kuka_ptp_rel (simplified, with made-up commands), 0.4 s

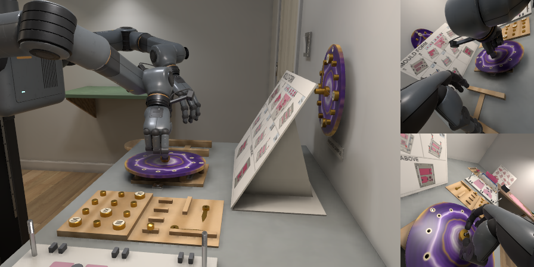R joints 90 38 -95 107 81 -105 167, 522 -81 37, 1 -1 -100, 16 -99 1, 9, tips 17 28 108, 25 61 109, 6 45 64, -14 43 56. L joints 67 87 -70 115 -89 43 -173, 506 156 101, 0 0 -100, -80 60 0, 82, tips 17 3 124, 28 -96 124, 6 -96 125, -17 -96 121. Torso joints 625. Base. Camera 765 -876 313, -17 95 -25, 98 18 0

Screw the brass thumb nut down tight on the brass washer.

R: PTP_REL {A1 0.38, A2 2.38, A3 -2.10, A4 4.62, A5 -6.42, A6 3.39, A7 -7.07}
R: GRIP(11.8)
R: SET_thumb({thumb_x -1.9, thumb_y -9.1, thumb_z 2.8})
R: SET_index({index_x 1.0, index_y 10.4, index_z 4.0})
L: PTP_REL {A1 0.04, A2 0.08, A3 0.02, A4 0.16, A5 -0.08, A6 0.02, A7 0.14}
